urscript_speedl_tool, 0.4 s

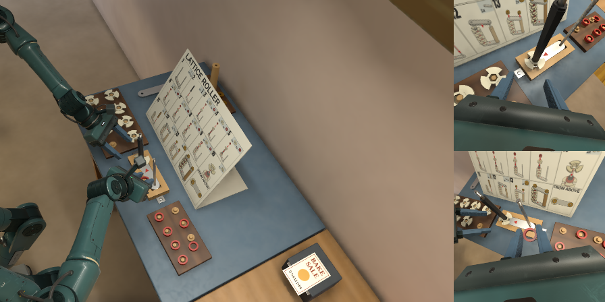R -101 993 596, 35 70 62, 87 0 -50, 27. L -191 1076 759, 67 71 -19, -28 1 -96, 62. Base. Camera 1131, 11 81 58, 99 -13 0

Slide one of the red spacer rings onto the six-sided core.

speedl(in_tool([0.120, -0.124, -0.005, 0.00, 0.00, 0.00]), a=5) # right
rq_move(254) # right
speedl(in_tool([0.008, -0.051, -0.007, -0.35, 0.01, 0.37]), a=5) # left
rq_move(112) # left
set_base([0.000, 0.000, 0.000])
